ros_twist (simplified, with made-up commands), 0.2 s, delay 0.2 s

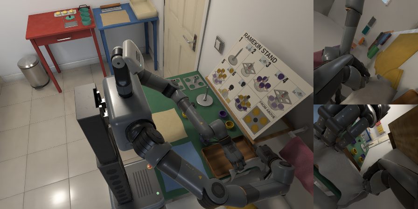R 652 -314 153, 42 16 -90, -5 99 15, 0, tips 17 47 120, 24 58 125, 6 57 124, -13 52 121. L 498 -322 146, 26 -39 -88, -4 91 -41, 0, tips 16 -47 120, 24 -57 125, 6 -57 124, -13 -52 121. Base. Camera 5 -607 1148, 18 62 -77, 95 -30 -1

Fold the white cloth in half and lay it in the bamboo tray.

right_twist: {linear: {x: -0.005, y: 0.069, z: -0.046}, angular: {x: -0.04, y: 0.06, z: 0.00}}
right_gripper: {position: 0.000}
right_thumb: {thumb_x: 0.000, thumb_y: 0.000, thumb_z: 0.000}
right_index: {index_x: 0.000, index_y: 0.000, index_z: 0.000}
right_middle: {middle_x: 0.000, middle_y: 0.000, middle_z: 0.000}
right_ring: {ring_x: 0.000, ring_y: 0.000, ring_z: 0.000}
left_twist: {linear: {x: -0.001, y: 0.069, z: -0.046}, angular: {x: 0.01, y: 0.04, z: 0.00}}
left_gripper: {position: 0.000}
left_thumb: {thumb_x: 0.000, thumb_y: 0.000, thumb_z: 0.000}
left_index: {index_x: 0.000, index_y: 0.000, index_z: 0.000}
left_middle: {middle_x: 0.000, middle_y: 0.000, middle_z: 0.000}
left_ring: {ring_x: 0.000, ring_y: 0.000, ring_z: 0.000}
cmd_vel: {linear: {x: 0.000, y: 0.000}, angular: {z: 0.00}}
